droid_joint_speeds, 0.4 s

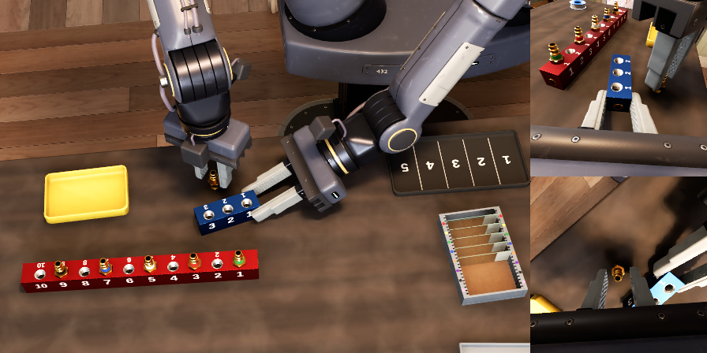R joints 59 26 47 111 -47 56 -135, 386 -362 35, -1 0 -100, 52 85 0, 29. L joints -37 70 3 93 137 31 6, 431 -305 19, 24 -88 -41, -96 -26 0, 30. Torso joints 462. Camera 1127 -317 1074, -57 2 -82, 9 100 -3

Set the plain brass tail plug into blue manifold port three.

[-0.03, 0.04, -0.05, 0.02, -0.07, -0.05, 0.06, 1.00, 0.00, 0.00, 0.00, 0.00, 0.00, 0.00, 0.00, 1.00, 0.000]
